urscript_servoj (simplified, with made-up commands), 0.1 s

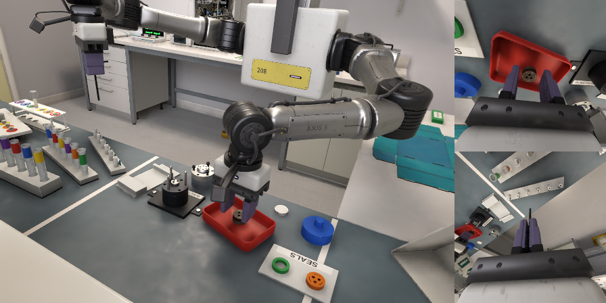R joints 102 40 -88 80 98 -101 -113, 602 -270 239, 0 0 -100, -44 -90 0, 3. L joints 82 26 -87 72 83 -88 43, 636 157 44, 0 0 -100, -5 -100 0, 38. Torso joints 222. Base. Camera 1070 363 414, -78 -43 -46, -51 86 6
right: servoj([1.7842, 0.7044, -1.5417, 1.3913, 1.7043, -1.7602, -1.9789])
right: rq_move(246)
left: servoj([1.4326, 0.4504, -1.5108, 1.2552, 1.4498, -1.5289, 0.7556])
left: rq_move(152)
set_torso([0.222])
set_base([0.000, 0.000, 0.0000])

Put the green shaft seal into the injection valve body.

right: rq_move(255)
left: servoj([1.4613, 0.4687, -1.4909, 1.2046, 1.4660, -1.5622, 0.7061])
left: rq_move(145)
set_base([0.000, 0.000, 0.0001])
